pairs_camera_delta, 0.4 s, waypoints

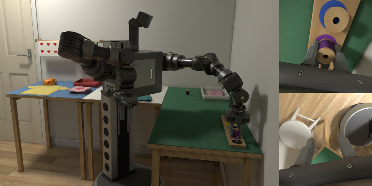R -62 121 1230, -1 97 25, -65 -20 73, 51. L 498 213 1357, -1 97 25, 98 6 -18, 31. Base. Camera 1332, 1 -97 -25

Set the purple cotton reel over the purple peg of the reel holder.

R: position x=+1 y=+0 z=+0 | L: position x=+0 y=+2 z=+0 rotation rx=-0.5 ry=+0.5 rz=+0.2 grip=+19 | base forward=+0 left=+0 turn_left=+0.0
